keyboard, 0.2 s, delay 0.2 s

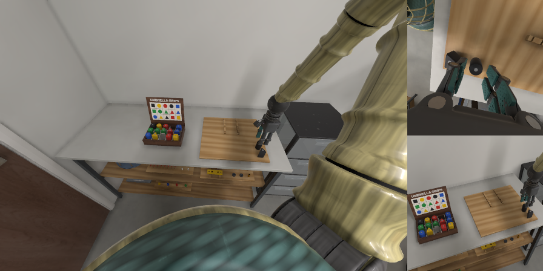R 331 563 521, 0 100 0, 7 0 100, 44. Base. Head -24 46. Camera 661, 0 72 70, 100 0 0

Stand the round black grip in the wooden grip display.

> a1 f8 w1
